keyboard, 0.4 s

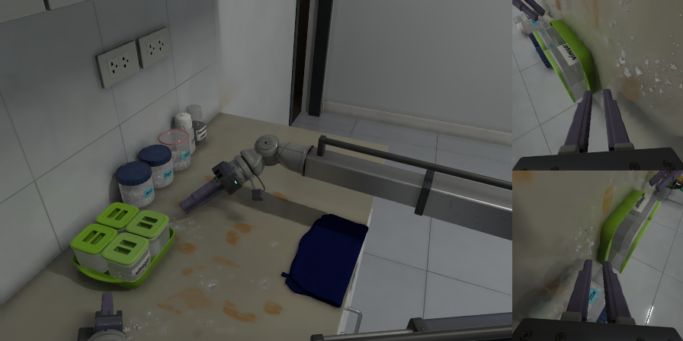R -159 599 716, -81 42 -40, -22 -87 -44, 16. L -263 600 438, -35 42 84, -13 87 -48, 16. Camera 639, 0 57 82, 100 -1 0

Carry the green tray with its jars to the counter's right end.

R> a38 f3 s19 i5 e5 j1 L> a16 f3 w41 k2 q5 j4
